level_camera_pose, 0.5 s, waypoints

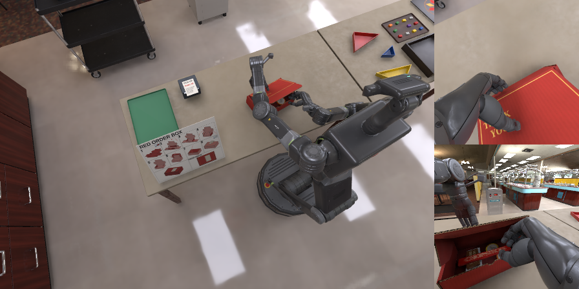R 388 1147 699, -59 74 34, 18 -29 94, 14, tips 15 32 125, 21 61 126, 4 61 125, -13 61 121, -27 64 109. L 249 1201 824, 50 74 -46, 37 -66 -65, 79, tips 14 0 125, 21 -94 126, 3 -94 126, -12 -94 122, -27 -95 107. Base. Camera 1309, -3 94 35, 100 3 0
R597787425441574534518471594014t500500500i500500500m500500500r500500500l500500500 L562800456550574454537434435079t500500500i500500500m500500500r500500500l500500500 B500500500

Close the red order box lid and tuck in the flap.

R587777411460590516466470589014 L562801456550574454537434434077t499497501 B500499500
